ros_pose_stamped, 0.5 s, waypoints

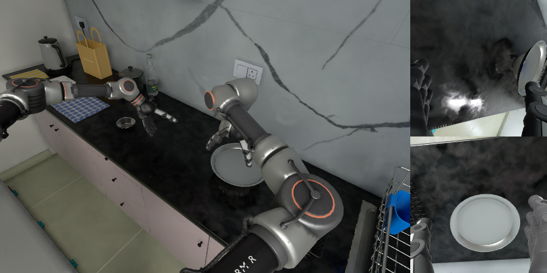R 648 -103 272, 0 0 -100, 0 100 0, 126, tips 0 -75 145, 23 74 147, 0 74 147, -23 74 147. L 709 286 152, 32 -55 -77, 29 -72 63, 126, tips 0 76 145, 23 -74 147, 0 -73 147, -23 -74 147. Camera 137 -342 817, 63 42 -65, 60 -80 6
right_pose: {position: {x: 0.6481, y: -0.1034, z: 0.2722}, orientation: {x: 0.000, y: 1.000, z: 0.000, w: 0.000}}
right_gripper: {position: 0.1261}
right_thumb: {thumb_x: 0.0000, thumb_y: -0.0753, thumb_z: 0.1451}
right_index: {index_x: 0.0230, index_y: 0.0736, index_z: 0.1467}
right_middle: {middle_x: 0.0000, middle_y: 0.0736, middle_z: 0.1467}
right_ring: {ring_x: -0.0230, ring_y: 0.0736, ring_z: 0.1467}
left_pose: {position: {x: 0.7085, y: 0.2863, z: 0.1518}, orientation: {x: 0.921, y: 0.193, z: 0.104, w: 0.322}}
left_gripper: {position: 0.1261}
left_thumb: {thumb_x: 0.0000, thumb_y: 0.0757, thumb_z: 0.1455}
left_index: {index_x: 0.0230, index_y: -0.0741, index_z: 0.1470}
left_middle: {middle_x: 0.0000, middle_y: -0.0734, middle_z: 0.1471}
left_ring: {ring_x: -0.0230, ring_y: -0.0742, ring_z: 0.1468}

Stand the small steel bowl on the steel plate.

right_pose: {position: {x: 0.6481, y: -0.1033, z: 0.2721}, orientation: {x: 0.000, y: 1.000, z: 0.000, w: 0.000}}
left_pose: {position: {x: 0.6795, y: 0.4738, z: 0.1487}, orientation: {x: 0.959, y: 0.239, z: 0.108, w: 0.103}}
left_gripper: {position: 0.1256}
left_index: {index_x: 0.0230, index_y: -0.0741, index_z: 0.1471}
left_middle: {middle_x: 0.0000, middle_y: -0.0736, middle_z: 0.1471}
left_ring: {ring_x: -0.0230, ring_y: -0.0740, ring_z: 0.1469}
